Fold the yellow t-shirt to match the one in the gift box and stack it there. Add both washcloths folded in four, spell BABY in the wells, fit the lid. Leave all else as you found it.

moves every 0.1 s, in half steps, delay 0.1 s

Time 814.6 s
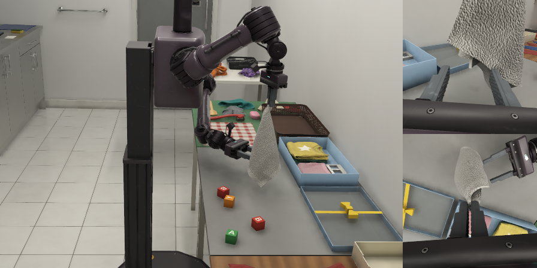C521 R572633682500600500453500588004e546547615 L566692695574504433433500425057e509645800

hold
hold
hold
hold
hold
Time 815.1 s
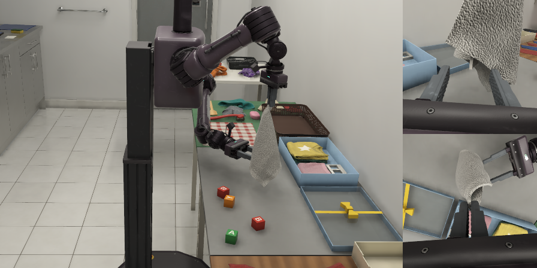C521 R572633682500600500453500588004e546547615 L566692695574504433433500425057e509645800

hold
hold
hold
hold
hold
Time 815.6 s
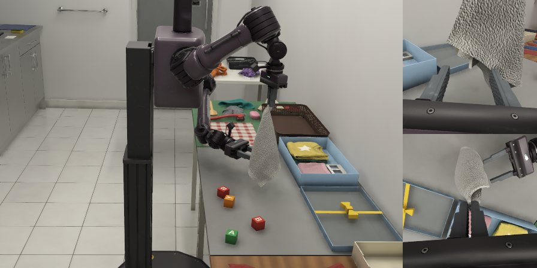C521 R572633682500600500453500588004e546547615 L566692695574504433433500425057e509645800

hold
hold
L504498495501500498494
L508500490501500498488
L512500487500500500500
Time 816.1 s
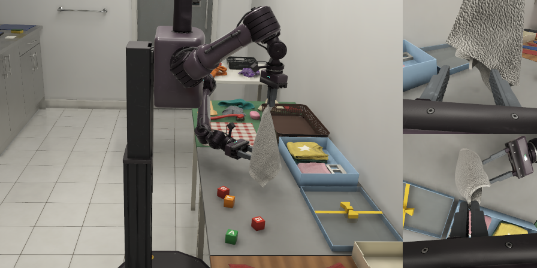C521 R572633682500600500453500588004e546547615 L567692694575503433433500425057e509645800

L509500489500500500482
L508498490
L506496490500500500485
L506494490
L506494492500500500494
